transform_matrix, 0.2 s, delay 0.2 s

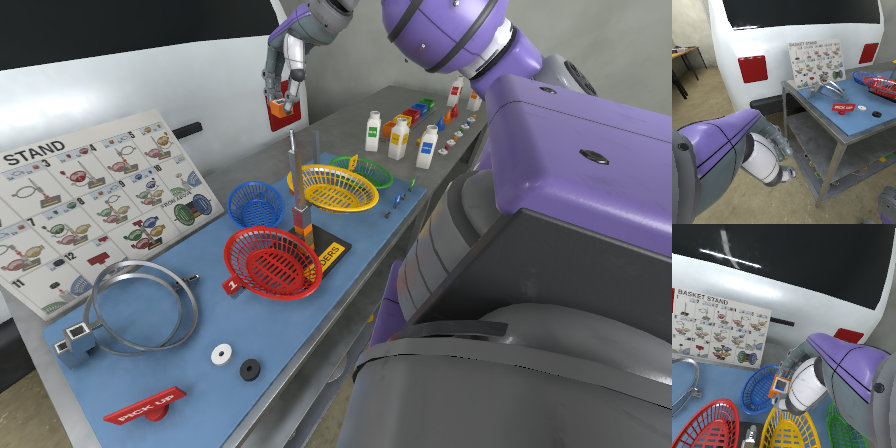R 381 -465 1127, 17 26 -95, 87 -50 2, 22, tips 15 27 124, 24 63 125, 6 64 125, -10 43 56. L 309 333 947, -17 -47 -87, -94 34 0, 15, tips 15 -32 125, 24 -61 125, 7 -62 125, -10 -40 66. Base. Head -69 44. Camera 130 -77 1273, 27 -67 -69, -93 -37 0
right matrix: 0.469 0.867 0.169 0.381 0.827 -0.498 0.260 -0.465 0.310 0.018 -0.951 1.127; gripper: 0.022; thumb: 0.015 0.027 0.124; index: 0.024 0.063 0.125; middle: 0.006 0.064 0.125; ring: -0.010 0.043 0.056
left matrix: -0.293 -0.941 -0.172 0.309 -0.816 0.340 -0.468 0.333 0.498 0.003 -0.867 0.947; gripper: 0.015; thumb: 0.015 -0.032 0.125; index: 0.024 -0.061 0.125; middle: 0.007 -0.062 0.125; ring: -0.010 -0.040 0.066
base: 0.000 0.000 0.000
head: -1.196 0.761

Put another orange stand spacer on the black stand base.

right matrix: 0.275 0.955 0.109 0.343 0.903 -0.295 0.312 -0.427 0.331 0.013 -0.944 1.134; gripper: 0.007; thumb: 0.017 0.047 0.118; index: 0.023 0.053 0.123; middle: 0.006 0.056 0.122
left thumb: 0.015 -0.031 0.125; index: 0.024 -0.061 0.126; middle: 0.007 -0.061 0.126
